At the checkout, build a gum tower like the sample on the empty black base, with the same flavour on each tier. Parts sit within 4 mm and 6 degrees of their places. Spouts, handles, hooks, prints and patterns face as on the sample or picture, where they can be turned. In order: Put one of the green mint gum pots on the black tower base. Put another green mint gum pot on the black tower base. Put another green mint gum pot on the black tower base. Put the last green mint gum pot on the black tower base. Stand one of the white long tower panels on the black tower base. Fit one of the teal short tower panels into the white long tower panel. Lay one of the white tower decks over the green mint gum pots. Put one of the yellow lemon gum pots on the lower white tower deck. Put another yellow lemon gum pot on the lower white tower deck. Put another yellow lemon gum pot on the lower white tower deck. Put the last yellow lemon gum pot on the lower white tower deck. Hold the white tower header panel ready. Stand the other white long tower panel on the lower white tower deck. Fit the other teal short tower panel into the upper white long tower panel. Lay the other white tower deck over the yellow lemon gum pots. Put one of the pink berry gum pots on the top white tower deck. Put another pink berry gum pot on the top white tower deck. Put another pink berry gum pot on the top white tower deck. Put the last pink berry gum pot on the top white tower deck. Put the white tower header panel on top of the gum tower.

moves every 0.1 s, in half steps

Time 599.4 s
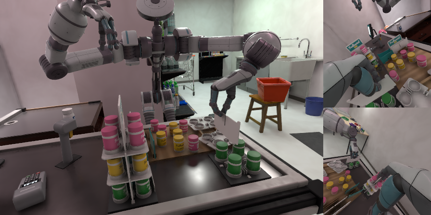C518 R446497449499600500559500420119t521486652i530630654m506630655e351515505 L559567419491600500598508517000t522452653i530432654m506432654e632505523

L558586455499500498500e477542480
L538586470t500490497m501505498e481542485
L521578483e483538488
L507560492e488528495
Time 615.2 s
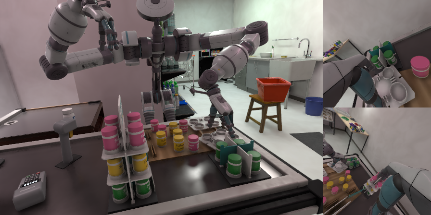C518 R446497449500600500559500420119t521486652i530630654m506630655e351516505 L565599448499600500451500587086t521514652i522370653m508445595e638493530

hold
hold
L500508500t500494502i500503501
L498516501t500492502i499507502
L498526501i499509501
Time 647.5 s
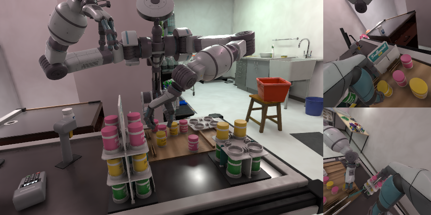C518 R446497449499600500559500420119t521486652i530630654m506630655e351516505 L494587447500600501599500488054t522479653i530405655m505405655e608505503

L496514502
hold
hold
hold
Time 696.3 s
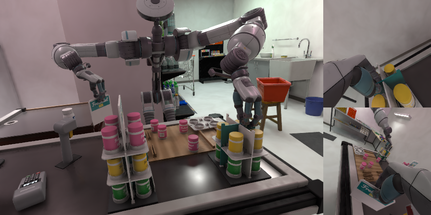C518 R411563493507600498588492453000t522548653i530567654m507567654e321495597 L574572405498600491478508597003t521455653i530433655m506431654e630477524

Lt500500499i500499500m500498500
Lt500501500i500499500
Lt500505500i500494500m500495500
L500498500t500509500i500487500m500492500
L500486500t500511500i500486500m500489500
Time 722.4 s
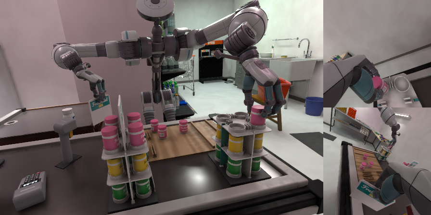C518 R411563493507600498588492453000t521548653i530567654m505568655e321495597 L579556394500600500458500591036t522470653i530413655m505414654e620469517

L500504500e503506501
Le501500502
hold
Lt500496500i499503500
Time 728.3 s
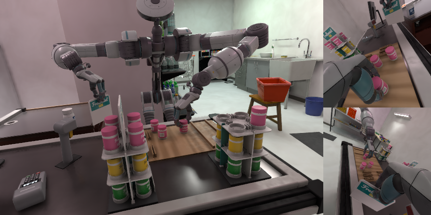C518 R411563493507600498588492453000t521548653i530567654m506567654e321495597 L524600480499600501582500558039t521473653i530414655m506413654e641496534

L502498499t501494499m500501499
L501486497t501495500m500502500
L505470493500496500500t501495500i500505500
L519450475500488500500t501494499
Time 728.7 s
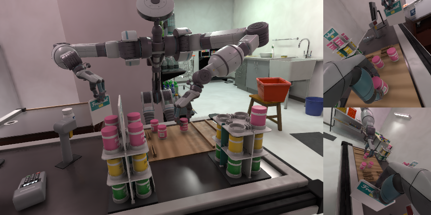C518 R411563493507600498588492453000t521548653i530567654m506567654e321495597 L525596478499600500581500559038t521472653i530414655m506414654e641494534

L536434455500476500500t500494499i500505499e514460524
L553420436500460500500t500493499i500506499m500502500
L563414424500446500500
L568416417500440500500
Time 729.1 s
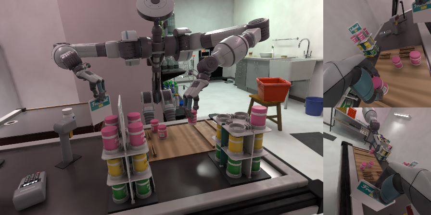C518 R411563493507600497588492453000t521548653i530567654m506567654e321495597 L536580465498600501559500581037t521471653i530415655m506414655e645488541

L567416415499438498500e504474513
L569418414499438498500e498466505
L566418413499438498500e491464496
L568420412499438498500e487466488
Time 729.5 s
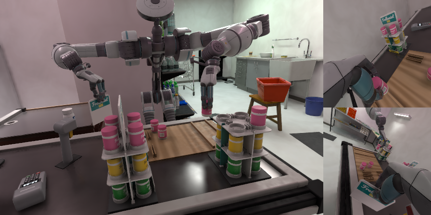C518 R411563493507600497588492453000t521548653i530567654m506567654e321495597 L549565450498600500524500597036t521471653i530415655m506414655e645482543

L568422412499438498500e479462479
L571426410498438496500e473460473
L571428409498440496500e468462467
L566442413498444496500e466472463
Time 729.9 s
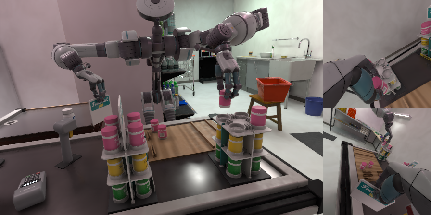C518 R411563493507600498588492453000t521548653i530567654m506567654e321495597 L565548430498600500476500597036t521471653i530415655m506414655e641474538

L561460420499452498500e465480462
L549492437499466498500
L538518454498480496500
L520534477498492496500
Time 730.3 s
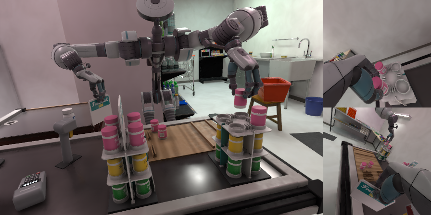C518 R411563493507600498588492453000t521548653i530567654m506567654e321496597 L575547418499600499455500589036t521471653i530415655m506414655e635473532

L508526489
L499514498
L498506501
hold
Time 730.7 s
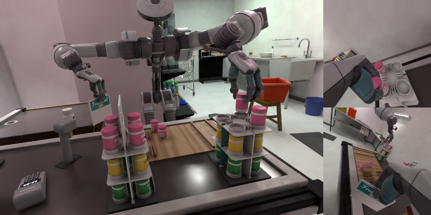C518 R411563493507600497588492453000t521548653i530567654m506567654e321496597 L575550417500600499455501589036t521471653i530415655m506414655e635475531

hold
hold
L500508500502500499500
L499516498504502498500
L499522498
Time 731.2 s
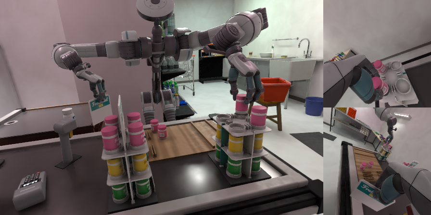C518 R411563493507600497588492453000t521548653i530567654m506567654e321496597 L575552417501600500456500590036t521471653i530415655m506414655e635476530

L499522498e494502492
L500520500
L500516500
hold
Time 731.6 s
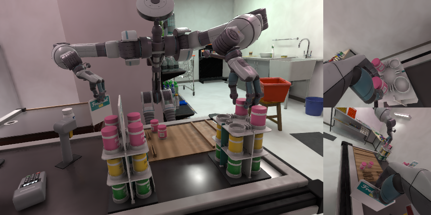C518 R411563493507600498588492453000t521548653i530567654m506567654e321495597 L575556417501600500456500590036t521471653i530415655m506414655e634477529

L500504500
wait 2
L500498500t501495499i500504499
Lt500498500i500501500m500501500
Lt500501500i500499500m500499500
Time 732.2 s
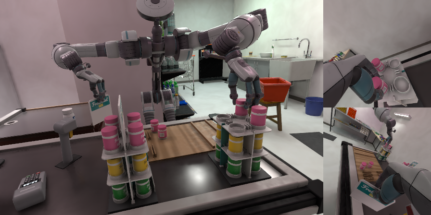C518 R411563493507600498588492453000t521548653i530567654m506567654e321495597 L575556417501600500456500590037t521472653i530415655m506415655e634477529

hold
Rt501515495i499489496 Lt500501500i500499500m500499500
Lt500501500i500499500m500498500
Lt500503500i500497500m500497500
L500498500t500507500i500492500m500493500
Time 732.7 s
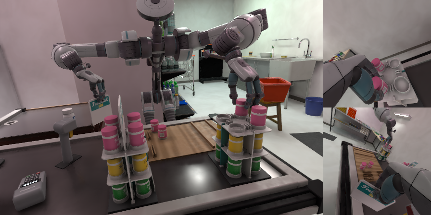C518 R411563493507600498588492453000t521548653i529567655m506567654e321495597 L575556417501600500456500590042t521474653i530412655m506412655e634477529

L500486500m500493500
L500470500t500503500i500495499
L497448504i500499499
L488436508e496470506
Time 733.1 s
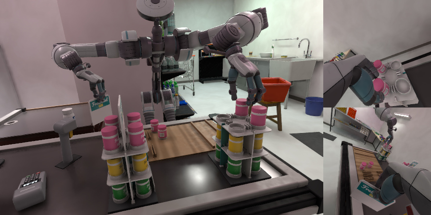C518 R411563493507600498588492453000t521548653i529567655m506567654e321495597 L575550417501600500456500590054t521479653i530405654m506405655e635475530

L461446524e493466504
L432470543e486472494
L406506558500502500500e480486483
L395534566e476496474
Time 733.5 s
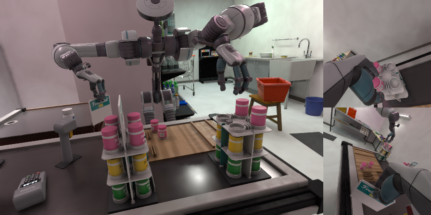C518 R411563493507600497588492453000t521548653i529567655m506567654e321495597 L565543423501600500456501590054t521479653i530405654m506405655e632469529

L392554570502502499500e467512461
L393558567e461516454
L393566567501504502500e455518451
L395566566e453518450
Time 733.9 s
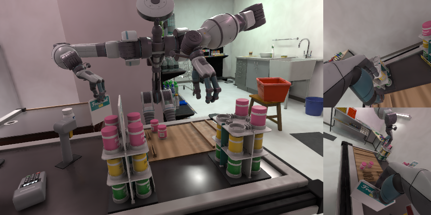C518 R411563493507600498588492453000t521548653i529567655m506567654e321495597 L540555439501600499458501591054t521479653i530405654m506405655e625472521

L395566566e442522442
L395568566503502501500e434532439
L395566566e429534439
L396568565501502502500e420540439
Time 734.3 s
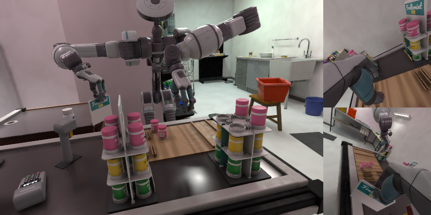C518 R411563493507600497588492453000t521548653i529567655m506567654e321495597 L518569452500600500459500591054t521479653i530405654m506405655e612478508

L402570563e419546442
L410568556500502500500e418550447
L427560546e427546458
L444552535501502502500e447540471
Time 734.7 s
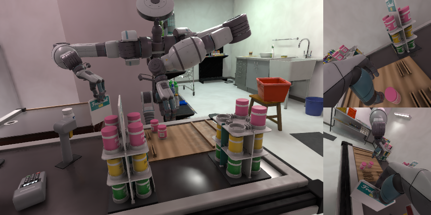C518 R411563493507600497588492453000t521548653i529567655m506567654e321495597 L499583464500600499460501592054t521479653i530405654m506405655e595487497

L469540522e467528483
L486526512e485520492
L496512502
L500506500
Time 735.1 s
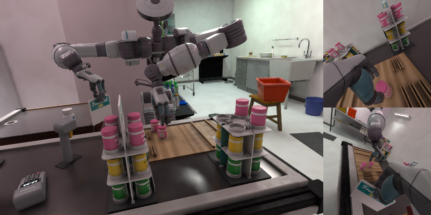C518 R411563493507600497588492453000t521548653i529567655m506567654e321495597 L495589467499600500460500592054t521479653i530405654m506405655e591492495

L500502500
hold
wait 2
L500514500
L500530500497500499500
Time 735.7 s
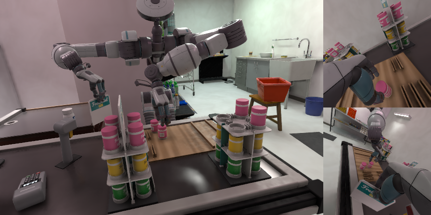C518 R411563493507600497588492453000t521548653i529567655m506567654e321495597 L495590467499600500460500592054t521479653i530405654m506405655e591493495

L501544502e488526495
L500544500e491524496
L500538500e494522496
L500528500
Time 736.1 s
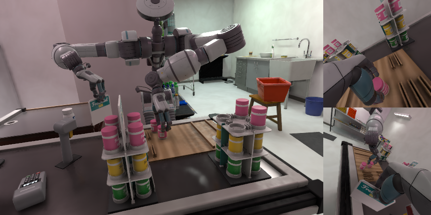C518 R411563493507600498588492453000t521548653i529567655m506567654e321495597 L495598467500600499460501592054t521479653i530405654m506405655e589498494

L500514500
hold
hold
Lt500498500i500501500m500502500
Lt500494500i500505500m500506500
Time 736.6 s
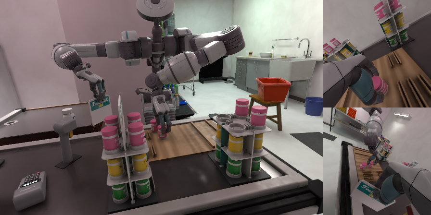C518 R411563493507600497588492453000t521548653i529567655m506567654e321495597 L495601467500600499460501592053t521479653i530405654m506405655e589499494

Lt500491500i500508500m500509500
Lt500489500i500510500m500510500
Lt500489500i500511500m500511500
Lt501500500i500500499m500500499
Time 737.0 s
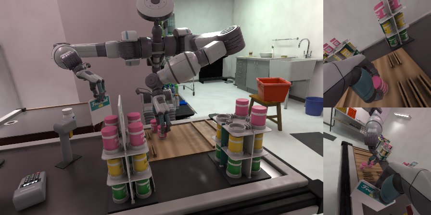C518 R411563493507600498588492453000t521548653i529567655m506567654e321495597 L495600467500600499460501592038t521472654i530413655m506415655e589499494

Lt501496498i500501499m500499498
Lt501494498
L502498499t500492499i500504500m500503500
L504486498t500494499m500504500
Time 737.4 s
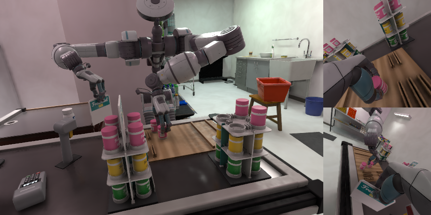C518 R411563493507600498588492453000t521548653i529567655m506567654e321496597 L495601467500600499460501592038t521471653i530412654m506413654e589499494

L508470494500504500500i500505499
L527450478500518500500e547448521
L546434461500536500500e576428540
L562426449500556500500e607418562
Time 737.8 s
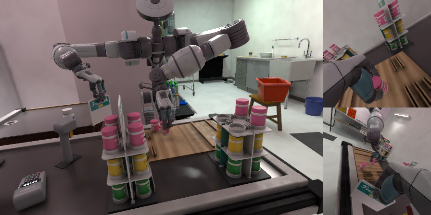C518 R411563493508600497588492453000t521548653i529567655m506567654e321495597 L500591462500600499472501596036t521471653i530414654m506415654e597490498

L569430445503570501500e620426579
L571430442503576501500e615428588
L570430443501578502500e597430586
L562434444499570503500e569428575
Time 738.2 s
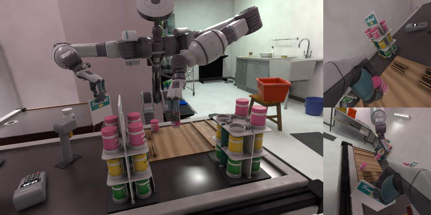C518 R411563493507600497588492453000t521548653i529567655m506567654e321495597 L514577451501600500523500597036t521471653i530414654m506415654e618475514

L555450454502562504500e536434554
L550454457502554504500e508422538
L543454461499544503500
L535466467498536501500e507474519
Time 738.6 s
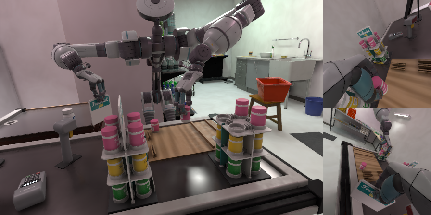C518 R411563493507600497588492453000t521548653i529567655m506567654e321495597 L524567443500600500559500581036t521471653i530414654m506415654e622460523

L530472471500534500500e528524515
L532470470501534502500e540560513
L536470469503538501500e546588511
Re500502500 L540464464500544500500e540604504
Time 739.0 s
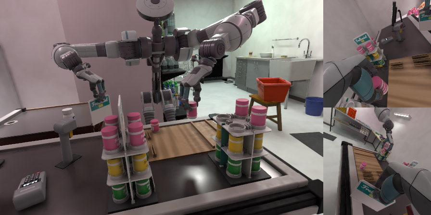C518 R411563493507600497588492453000t521548653i529567655m506567654e321495597 L531561437499600501577500564036t521471653i530414654m506415654e629470526

L542462463500548500500e525604496
L548458458500554500500e505598484
L561450447502564499500e480586465
L569448441503572501500e457558450
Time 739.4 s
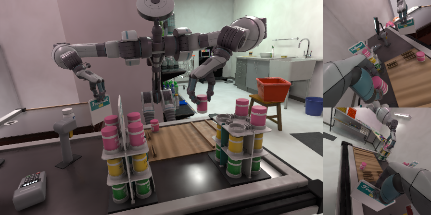C518 R411563493507600497588492453000t521548653i529567655m506567654e321495597 L541551428500600500596500530036t521471653i530414654m506415654e631490523

L570458438503570501500e437530437
L563474442500560500500e431510438
L550500453501542497500
L536520469500524496500
